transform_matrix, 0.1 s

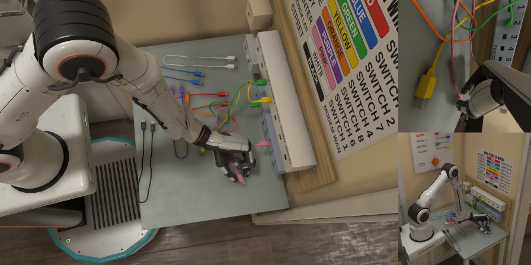R 609 -142 21, 12 -77 -63, 98 18 -3, 8, tips 21 45 177, 22 87 178, 9 62 106, -14 57 94, -30 56 85. Camera 451 -270 920, 7 32 -95, 97 -24 -1
matrix: -0.139 0.983 0.119 0.609 0.612 0.180 -0.770 -0.142 -0.779 -0.034 -0.627 0.021; gripper: 0.008; thumb: 0.021 0.045 0.177; index: 0.022 0.087 0.178; middle: 0.009 0.062 0.106; ring: -0.014 0.057 0.094; little: -0.030 0.056 0.085

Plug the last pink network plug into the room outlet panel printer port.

matrix: -0.138 0.983 0.117 0.609 0.614 0.178 -0.769 -0.143 -0.777 -0.035 -0.628 0.017; thumb: 0.021 0.045 0.176; index: 0.021 0.088 0.178
